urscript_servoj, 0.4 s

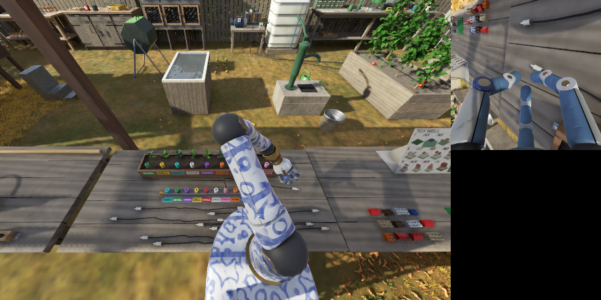R joints -33 56 -47 118 -8 35 -60, 390 -201 121, -27 -65 -71, 33 63 -70, 17, tips 0 -17 147, 14 8 147, -14 8 147. Torso joints 587. Base. Head 0 51. Camera 16 151 826, 63 0 -78, 0 -100 0
servoj([-0.5833, 0.9754, -0.8237, 2.0525, -0.1427, 0.6027, -1.0494])
rq_move(224)
set_thumb([0.000, -0.017, 0.147])
set_index([0.014, 0.008, 0.147])
set_middle([-0.014, 0.008, 0.147])
set_torso([0.587])
set_base([0.000, 0.000, 0.0000])
set_head([-0.0048, 0.8927])

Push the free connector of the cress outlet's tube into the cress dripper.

servoj([-0.7101, 0.9973, -0.8575, 2.2429, -0.3033, 0.2684, -1.0953])
set_index([0.015, 0.008, 0.147])
set_middle([-0.015, 0.009, 0.147])
set_base([0.000, 0.000, -0.0002])
set_head([-0.0037, 0.8926])
